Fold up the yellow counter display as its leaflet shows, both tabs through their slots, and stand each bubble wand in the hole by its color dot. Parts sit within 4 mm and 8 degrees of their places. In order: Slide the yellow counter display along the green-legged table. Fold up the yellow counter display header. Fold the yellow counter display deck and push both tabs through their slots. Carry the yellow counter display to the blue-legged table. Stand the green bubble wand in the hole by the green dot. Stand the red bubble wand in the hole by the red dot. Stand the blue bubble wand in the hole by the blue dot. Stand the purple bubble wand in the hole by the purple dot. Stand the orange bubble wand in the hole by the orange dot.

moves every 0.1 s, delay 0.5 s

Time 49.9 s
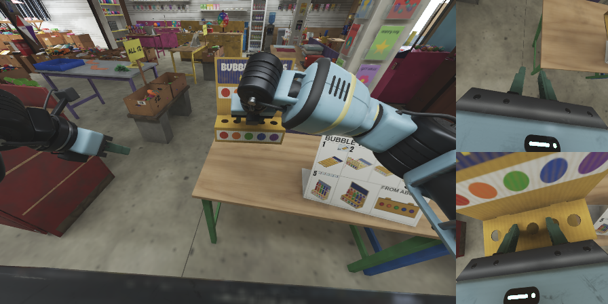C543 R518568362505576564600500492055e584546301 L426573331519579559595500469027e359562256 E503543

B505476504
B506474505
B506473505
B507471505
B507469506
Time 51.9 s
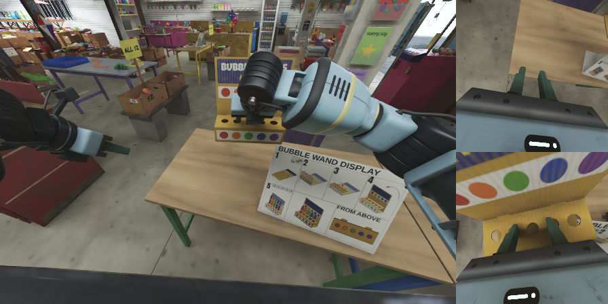C543 R518567362505576564600500492055e585546301 L426573331519579559595500469027e359562256 E503543

B509462507
B508463507
B508465506
B508465506
L499500500 B507466506
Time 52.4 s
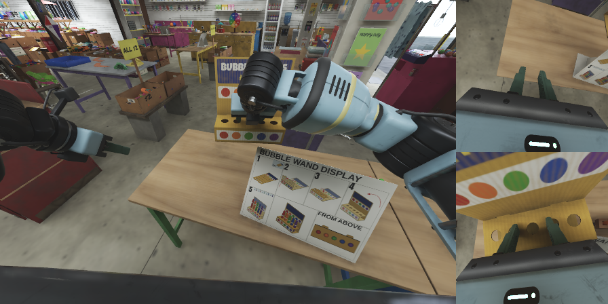C543 R518567362505576564600500492055e585546302 L426573331519579559595500469027e359562257 E503543

B507468506
B507470506
B507471505
B506472505
B505474505
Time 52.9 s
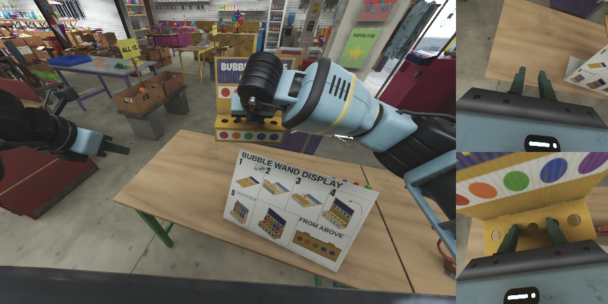C543 R518567362505576564600500492055e583546301 L426573331519579559595500469027e358562257 E503543

B505476504
B505479504
B505481504
B504482503
B503484502
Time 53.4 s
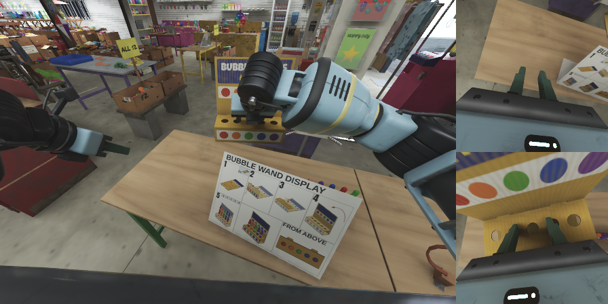C543 R518567362505576564600500492055e585546301 L426573330519579559595500469027e359562256 E503543

B503487502
B502489502
B502491502
B501494501
B501496501
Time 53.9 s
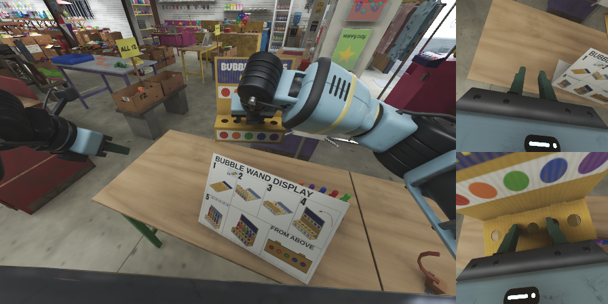C543 R518567362505576564600500492055e584546301 L426573330519579559595500469027e358562256 E503543

hold
hold
hold
E493500
E472499
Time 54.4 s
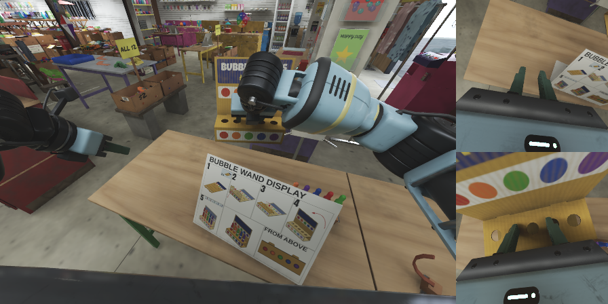C543 R518567362505576564600500492055e584546301 L426573330519579559595500469027e359562256 E503543

E440498
E407497
E379496
E363495
E358494
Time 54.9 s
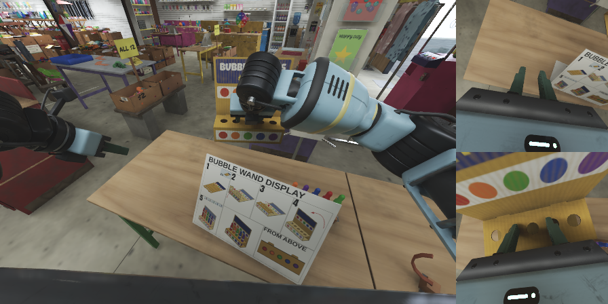C543 R516567362504576564600500493055e584546303 L424573329518579559596500471027e359562254 E502543

E366495
E385496
E415497
E451498
hold
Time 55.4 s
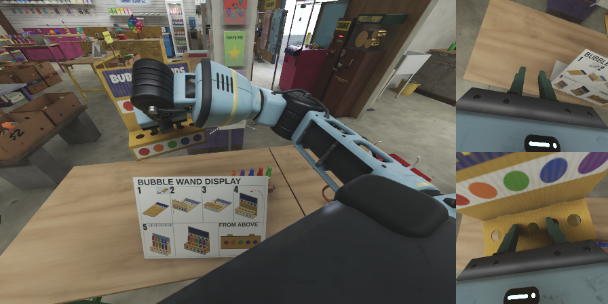C542 R442568350469576556588500548055e531546336 L383573273483579559596500527027e368563174 E470542

hold
hold
hold
hold
hold
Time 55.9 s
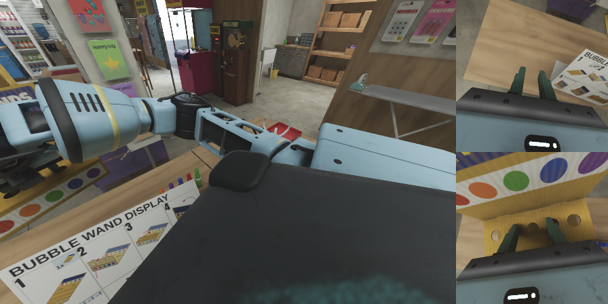C541 R391568306445576534553500585055e475547338 L377574209456579543571500571027e413563117 E440541

E503500
E521500
E551501
E580501
E594502
E585501
E557501
hold
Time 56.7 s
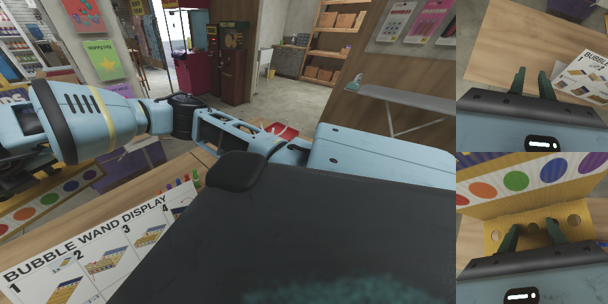C541 R391568307445576534553500585055e476547338 L377574211457579544571500570027e412563118 E441541

hold
hold
hold
hold
hold
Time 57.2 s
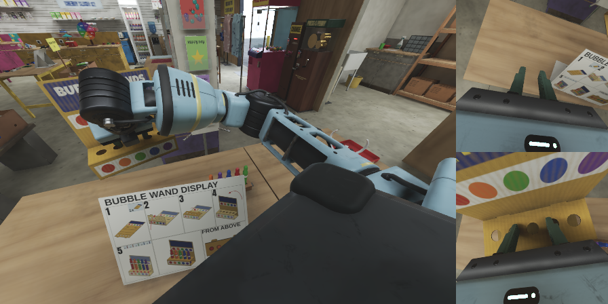C541 R433568345464576554583500555055e522547339 L380573263478579558594500535027e373563164 E465541

R508501503500501500500
R518502507
R530504512500502500500
R540505516500504500500
R545505518500505500500
R546505518500504499500
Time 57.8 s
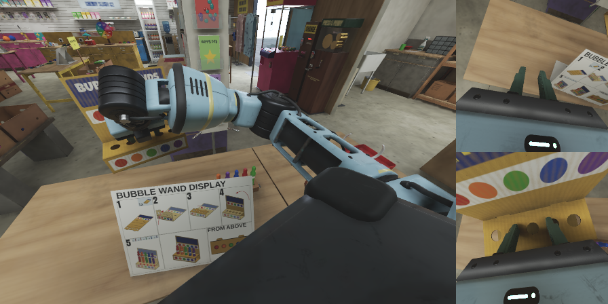C541 R437568347466576555585500552055e526547338 L381573267481579559595500531027e371563168 E467541

R546506519500504499500
R546506519500504500500
R546506518499504500500
R546505518499505500500
R545505518500505500500e544500493
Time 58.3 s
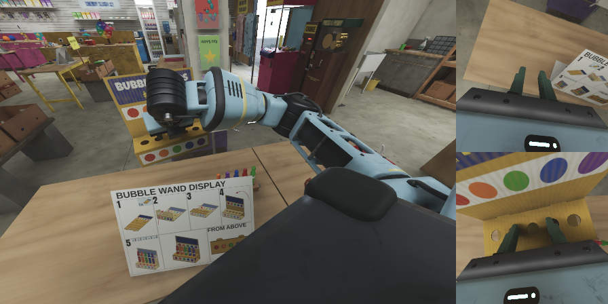C541 R457570355469576557588500547055e543549342 L381573267481579559595500531027e371563168 E467541

R545506518500504499500e544499491
R545505518500504499500e543500488
R546506518500504500500e543501485
R545506518500504500500e541499483
R545510518499504500500
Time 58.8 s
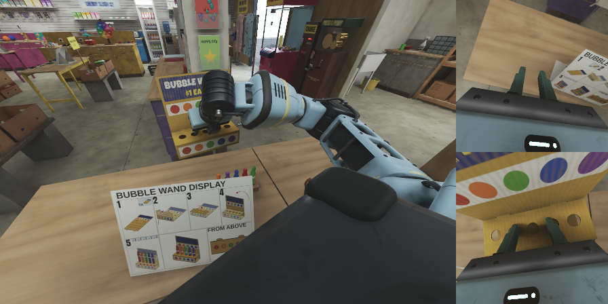C541 R483574365474576559592501539055e568553342 L381573267481579559595500531027e371563168 E467541

R544509518500505500500
R543511517500505500500
R542513517500504500500
R543516517500504500500
R542518516500504500500
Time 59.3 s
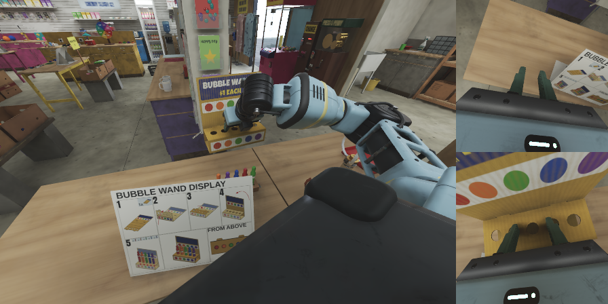C541 R508577375479577561595500532055e592552335 L381573267481579559595500531027e371563168 E467541

R541519516500503500500
R540521516500503500500
R539523515500504500500
R538525515500504500500
R538527515500503500500
